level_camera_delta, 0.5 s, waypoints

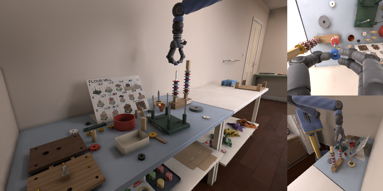R 250 18 1031, 0 100 0, -88 0 -48, 18, tips 0 -22 158, 15 18 160, -15 19 160. Base. Camera 376, 0 25 97, 100 1 0

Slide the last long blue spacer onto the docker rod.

R504536491500500500496t500501500i500498500m500497499 B500500500
